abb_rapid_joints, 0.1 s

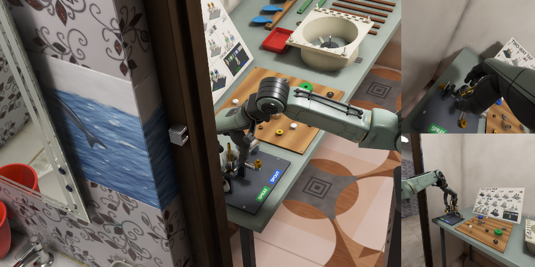R joints -89 4 109 -14 -79 21, 119 517 112, 0 0 -100, 40 92 0, 52, tips 19 20 148, 31 91 150, 8 92 150, -13 49 79. Torso joints 789. Camera -1084 283 1347, 71 18 -68, 15 -98 -10
MoveAbsJ [-89.0,4.2,108.9,-13.7,-78.6,21.1], vmax, fine, tool0;
g_MoveTo 52.4;
Set_thumb [19.2,20.2,148.5];
Set_index [30.8,91.4,150.4];
Set_middle [7.9,91.9,150.2];
Set_ring [-13.4,48.8,78.8];
Set_torso [788.7];

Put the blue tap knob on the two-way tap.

MoveAbsJ [-88.8,5.6,112.5,-13.4,-83.5,19.8], vmax, fine, tool0;
g_MoveTo 52.6;
Set_thumb [19.2,20.3,148.5];
Set_index [30.8,91.5,150.3];
Set_middle [7.9,92.0,150.1];
Set_ring [-13.4,48.9,78.7];
